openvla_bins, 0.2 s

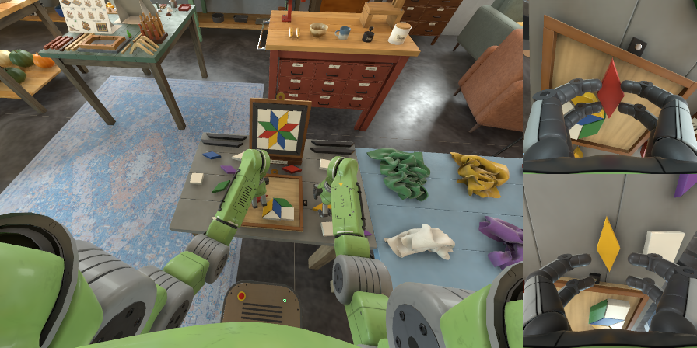R 250 128 822, -1 56 83, 10 83 -55, 46, tips 19 -31 130, 18 31 130, -18 31 131, -18 -31 131. L -21 102 839, -1 56 83, -26 -80 54, 23, tips 18 21 130, 18 -18 131, -18 -19 131, -18 20 131. Base. Camera 803, 0 -56 -83

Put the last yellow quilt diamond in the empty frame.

138 126 129 127 127 126 92 128 128 128 128 128 128 128 128 128 128 128 128 139 129 128 128 126 125 15 128 128 128 128 128 128 128 128 128 128 128 128 128 128 128
